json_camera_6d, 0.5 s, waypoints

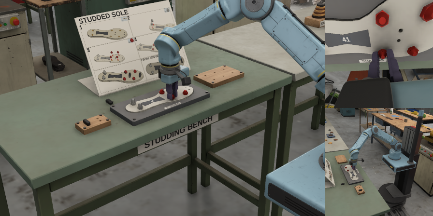R 29 -44 1608, 3 89 45, 68 -35 64, 16. Base. Camera 1608, -3 -89 -45
{"arm": {"position": [0.029, -0.044, 1.608], "rotation": [-0.730, -0.290, 0.619, 0.683, -0.350, 0.641], "gripper": 0.016}, "base": [0.000, 0.000, 0.000]}

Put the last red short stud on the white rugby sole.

{"arm": {"position": [0.027, -0.047, 1.616], "rotation": [0.295, -0.440, 0.848, 0.955, 0.107, -0.277], "gripper": 0.000}, "base": [0.000, 0.000, 0.000]}
